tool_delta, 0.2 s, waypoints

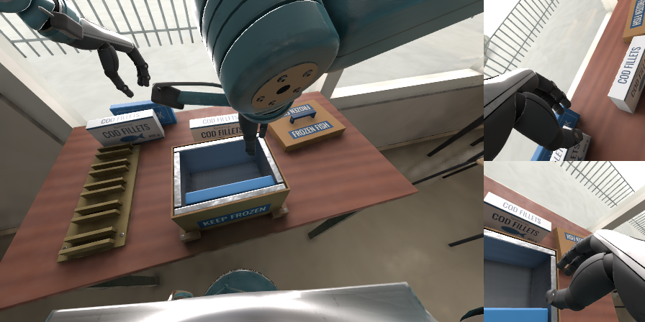R 25 229 223, 0 100 0, 26 0 97, 37, tips 15 21 125, 22 73 126, 4 72 126. L -259 207 384, 0 100 0, -29 0 -96, 37, tips 15 -21 124, 21 -73 125, 4 -73 125. Base. Head -4 53. Camera 459, 0 80 60, 100 0 0

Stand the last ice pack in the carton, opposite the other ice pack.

R483519466500500489500t500500500i500500500m500500500 L463475513500500486505t500502500i500498500m500498500 B500500500 E500499
